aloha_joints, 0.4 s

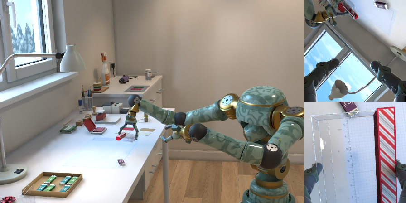R joints 55 54 2 70 61 -103 34, 468 -451 85, 39 21 -90, 66 -74 12, 73, tips 0 -42 97, 0 42 97. L joints 85 23 -65 87 -68 36 93, 497 -110 191, 16 -97 -20, 73 25 -63, 33, tips 0 22 96, 0 -22 97. Torso joints 206. Camera 1321 1050 636, -54 -81 -22, -83 56 -3
[1.480, 0.397, -1.130, 1.523, -1.193, 0.635, 1.628, 0.40, 0.000, 0.022, 0.096, 0.000, -0.022, 0.097, 0.963, 0.951, 0.035, 1.215, 1.063, -1.801, 0.590, 0.88, 0.000, -0.042, 0.097, 0.000, 0.042, 0.097, 0.206]

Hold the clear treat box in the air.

[1.503, 0.278, -1.201, 1.432, -1.275, 0.537, 1.686, 0.40, 0.000, 0.022, 0.096, 0.000, -0.022, 0.097, 0.908, 0.864, 0.098, 1.428, 1.192, -1.700, 0.347, 0.70, 0.000, -0.014, 0.097, 0.000, -0.001, 0.091, 0.206]
